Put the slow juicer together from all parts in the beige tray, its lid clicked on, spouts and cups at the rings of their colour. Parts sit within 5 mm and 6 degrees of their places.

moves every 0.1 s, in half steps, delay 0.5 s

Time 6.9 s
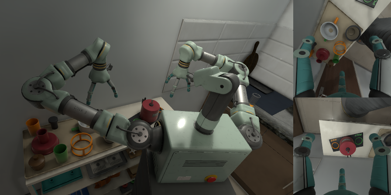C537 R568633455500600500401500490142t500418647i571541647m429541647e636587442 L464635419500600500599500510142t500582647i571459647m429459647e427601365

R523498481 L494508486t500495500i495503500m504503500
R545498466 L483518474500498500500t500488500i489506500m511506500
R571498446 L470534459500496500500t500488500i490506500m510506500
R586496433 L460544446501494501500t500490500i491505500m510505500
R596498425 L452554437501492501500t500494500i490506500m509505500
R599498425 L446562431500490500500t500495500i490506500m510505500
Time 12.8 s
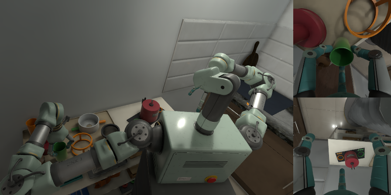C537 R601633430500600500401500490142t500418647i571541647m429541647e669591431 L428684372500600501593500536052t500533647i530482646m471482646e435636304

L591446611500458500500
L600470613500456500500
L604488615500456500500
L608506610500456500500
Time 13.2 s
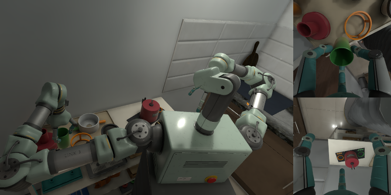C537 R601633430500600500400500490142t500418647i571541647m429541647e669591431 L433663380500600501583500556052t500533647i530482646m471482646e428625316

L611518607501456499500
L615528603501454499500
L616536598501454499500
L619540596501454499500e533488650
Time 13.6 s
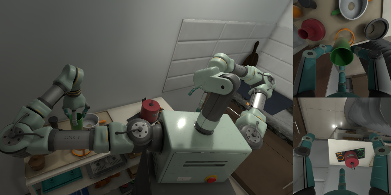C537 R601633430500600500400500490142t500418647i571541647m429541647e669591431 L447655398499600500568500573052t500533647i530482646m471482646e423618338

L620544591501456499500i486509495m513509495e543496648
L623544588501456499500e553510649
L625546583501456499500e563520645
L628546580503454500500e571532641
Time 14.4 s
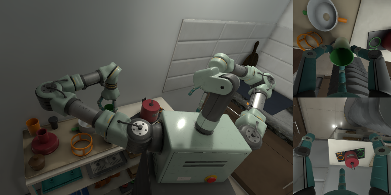C537 R601633430500600500401500490142t500418647i571541647m429541647e669591431 L479665428499600499531501595052t500533647i530482646m471483646e430613379

L621558557501458499500
L598556544501468499500
L572550531501478499500
L543534515
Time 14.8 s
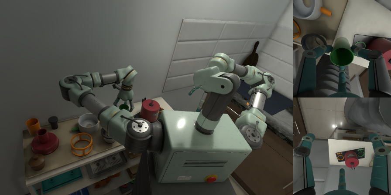C537 R601632430500600500400500490142t500418647i571541647m429541647e669591431 L499672441499600500507500600052t500533647i530482646m470483646e441617401

L520518505501494501500
hold
hold
hold
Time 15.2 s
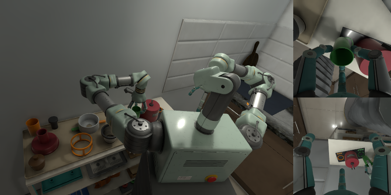C537 R601633430500600500400500490142t500418647i571541647m429541647e669591431 L518682450500600500485500599052t500533647i530482646m470483646e456624416

hold
hold
hold
L499498499
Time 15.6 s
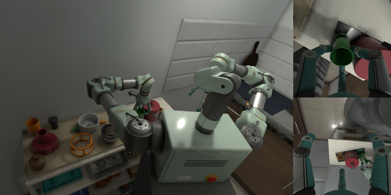C537 R601633430500600500401500490142t500418647i571541647m429541647e669591431 L523686453499600500479500598052t500533647i530482646m470483646e461628420

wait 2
L499506499
L499512499
L499518499
L499520499
L499520499
L500520497
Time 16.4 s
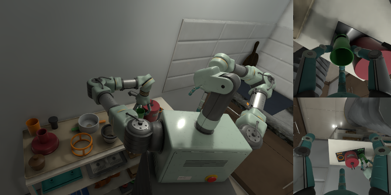C537 R601633430500600500400500490142t500418647i571541647m429541647e669591431 L523687453499600500479500598052t500533647i530482646m470483646e461628420

hold
hold
hold
hold
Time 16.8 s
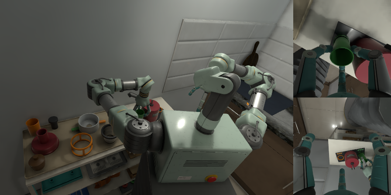C537 R601633430500600500400500490142t500418647i571541647m429541647e669591431 L522690453499600500479500598052t500533647i530482646m470483646e461629420

Lt500491497i490507497m510506497
Lt500497499i496503499m503502499
Lt500501500i501500500m499500500
Lt500502500i502499500m498499500
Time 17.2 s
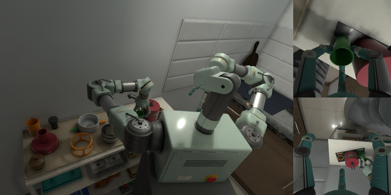C537 R601633430500600500400500490142t500418647i571541647m429541647e669591431 L522692453499600500479500598052t500533647i530482646m470483646e461631419

Lt500503500i503498500m497498500
Lt500504500i503498500m496498500
Lt500508500i506497500m494497500
Lt500506500i504498500
Lm497498500
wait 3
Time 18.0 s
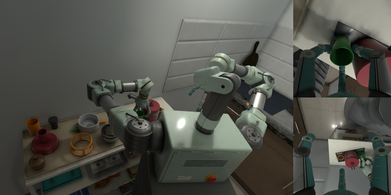C537 R601633430500600500400500490142t500418647i571541647m429541647e669591431 L522692453499600500479500598063t500539647i535480646m466480646e461631419

L499476499500500497500
L497452497501498496500t500501500m499499500
L480432490504492496500
L458428478503486497500
L422436464503476497500
L393448451503468497500
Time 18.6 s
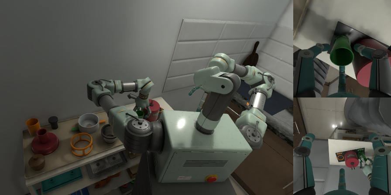C537 R601633430500600500400500490142t500418647i571541647m429541647e669591431 L522692453499600500480500598069t500543647i537478646m463479646e461631419

L374462442503462497500
L363472436503460497500
L360480434503460497500
L359486435504460498500
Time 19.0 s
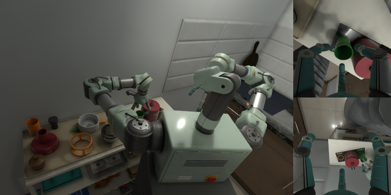C537 R601633430500600500400500490142t500418647i571541647m429541647e669591431 L517682451501600502474499596071t500544647i537478646m462478646e455625415

L360488436504460498500
L359492438504460498500
L357492439504460498500
L357496439504460498500
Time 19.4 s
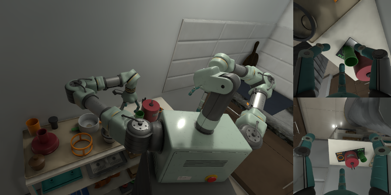C537 R601633430500600500401500490142t500418647i571541647m429541647e669591431 L500677443503600504457498590071t500544647i537478646m462478646e443624403

L356496441503460500500
L356496444504460501500
L355498445504460501500
L356498447504460501500
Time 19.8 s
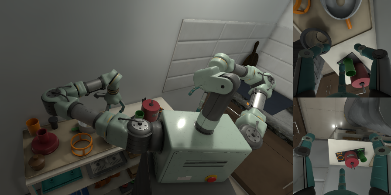C537 R601633430500600500401500490142t500418647i571541647m429541647e669591431 L477676434503600507438497578071t500544647i537478646m462478646e430623381

L355500451503460500500
L354500452501460501500
L352500457501458501500
L353502459501458501500
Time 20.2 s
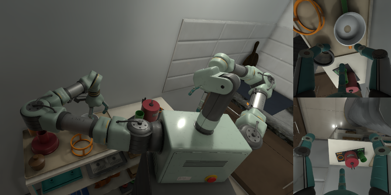C537 R601633430500600500401500490142t500418647i571541647m429541647e669591431 L452676424502600510421496561071t500544647i537478646m462478646e423620353

L351502464501460501500
L350504465499460501500
L349506470499460501500
L350508474499460501500
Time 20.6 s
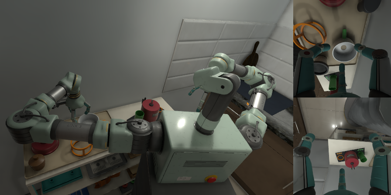C537 R601633430500600500401500490142t500418647i571541647m429541647e669591431 L432676418500599511411495545071t500544647i537478646m462478646e423618342

L353510479500460503500
L361514483500462503500
L383518488500470503500
L413520491500480503500
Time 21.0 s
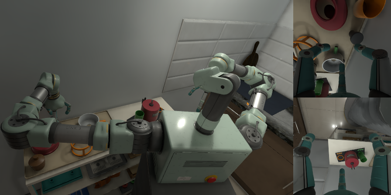C537 R601633430500600500400500490142t500418647i571541647m429541647e669591431 L408677412498599511403495524071t500544647i537478646m462478646e424617336

L449516494500488503500
hold
hold
hold
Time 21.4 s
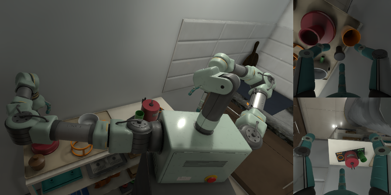C537 R601633430500600500400500490142t500418647i571541647m429541647e669591431 L382680409495599510400495501071t500544647i537478646m462478646e423619343

L501498499500500500500
hold
hold
hold
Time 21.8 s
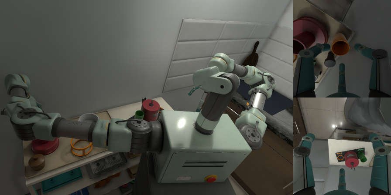C537 R601633430500600500401500490142t500418647i571541647m429541647e669591431 L376682408494599509400495496071t500544647i537478646m462478646e423620347

L504508498
L506522497
L506538497
L506546497t500496500i497502500m503502500
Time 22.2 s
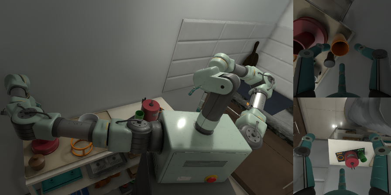C537 R601633430500600500400500490142t500418647i571541647m429541647e669591431 L376682408494599509400495496071t500544647i537478646m462478646e423620347

L504546498t500495500i496502500m504503500
L504540498t500495500i496502500
L503528500t500495500i496502500m504503500
Lt500495500i496503500m504502500
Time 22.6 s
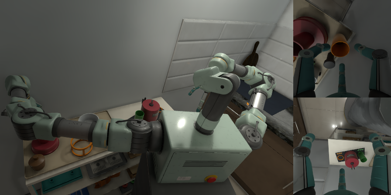C537 R601633430500600500400500490142t500418647i571541647m429541647e669591431 L376684408494599509400495496071t500544647i537478646m462478646e423621347

Lt500495500i496503500m504502500
L503498497t500495500i496503500m504502500
Lt500498500i500499500m500500501
Lt500496499i494503499m505503499
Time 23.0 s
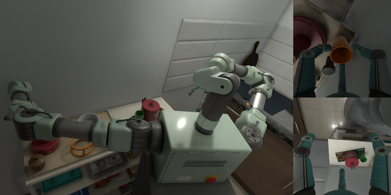C537 R601633430500600500400500490142t500418647i571541647m429541647e669591431 L376692408494599509400495496061t500538647i533481647m466480646e423622348

Lt500492498i489506497m511506497
Lt500489496i485509495m515509495
hold
Lm514508495
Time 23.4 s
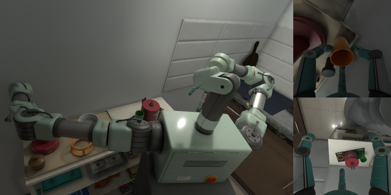C537 R601633430500600500401500490142t500418647i571541647m429541647e669591431 L376693408494599509400495496055t500534647i531482647m468482647e423622348

hold
hold
L504494498
hold
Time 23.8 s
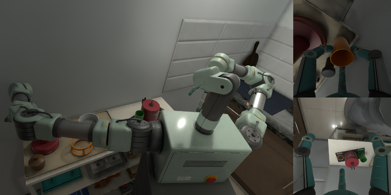C537 R601633430500600500400500490142t500418647i571541647m429541647e669591431 L376693408494599509400495496052t500533646i530483646m469482646e423622348

hold
hold
L504496498
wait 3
L503470497
L504442498
L510412501
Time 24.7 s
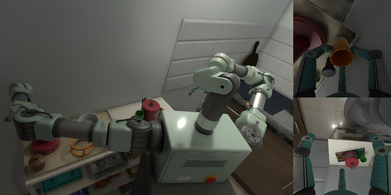C537 R601633430500600500400500490142t500418647i571541647m429541647e669591431 L376693408494599509400495496052t500533646i530483646m469483646e423622348

L520396502499502499500
L537388507
L554388512
L576392518500502500500
L597402524
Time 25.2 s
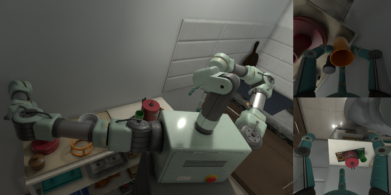C537 R601633430500600500400500490142t500418647i571541647m429541647e669591431 L377687409494599509400495496052t500533646i530483646m469483646e423621347

L617416529500502500500
L632432534
L640450539500502500500
L645466543
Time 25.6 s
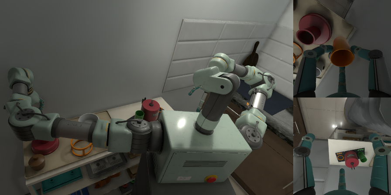C537 R601633430500600500400500490142t500418647i571541647m429541647e669591431 L384670410495599509400495498052t500533646i530483646m469483646e423618345

L645476546500504500500
L646482548
L646484550
Re499502501 L645486552500502497500e508504580
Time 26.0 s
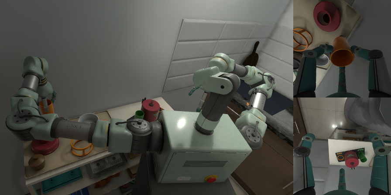C537 R601633430500600500400500490142t500418647i571541647m429541647e669591431 L402659416495599509400495498052t500533646i530483646m469483646e423617344

L645486555500502497500
L644486556
L643486558500504500500
L643486558
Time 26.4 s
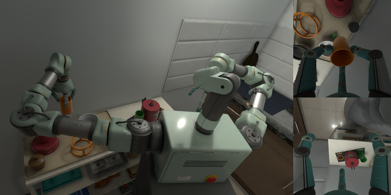C537 R601633430500600500400500490142t500418647i571541647m429541647e669591431 L425656424494599509400494500052t500533646i530483646m469483646e423618351

Re499500501 L643486561500504500500e539494623
L641486562e549488627
L641486565e556480625
R503498497 L640486564500502500500e566480626
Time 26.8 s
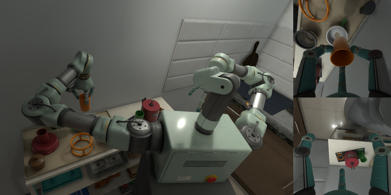C537 R601633430500600500401500490142t500418647i571541647m429541647e669591431 L444655432495599509400495501052t500533646i530483646m469483646e424619362

L640484566501504499500e573478622
L640484566e583476620
L639486568m514507495e590474612
L637486569500502500500e601476612
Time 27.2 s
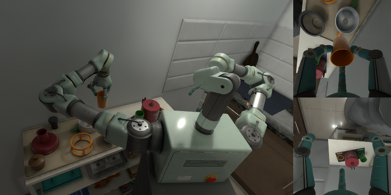C537 R601633430500600500400500490142t500418647i571541647m429541647e669591431 L466653442495600509400495503052t500533646i530483646m469483646e430618380

L636486571500502500500e605486605
L635484572e616484601
L635486572503502500500e621482593
L635488572503504500500e625474583
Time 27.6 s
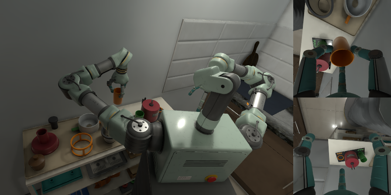C537 R601633430500600500400500490142t500418647i571541647m429541647e669591431 L490651454495600509400495504052t500533646i530483646m470483646e443613403

L635488572e630470574
L633486574e639474568
L633488574501502499500
L630492574501502499500
